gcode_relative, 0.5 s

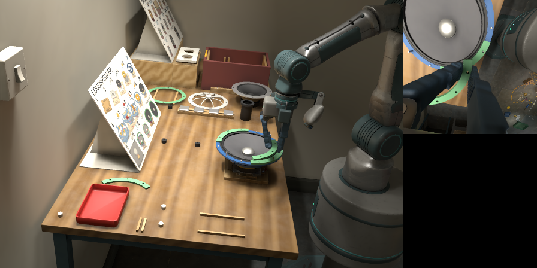R 293 290 142, -1 1 -100, -94 -34 0, 16. Base. Camera 70 1373 762, 35 -80 -49, -90 -44 8

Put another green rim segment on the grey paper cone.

G91 G1 X66.2 Y-96.5 Z-7.0 A0.0 B0.2 C47.0 S12.7
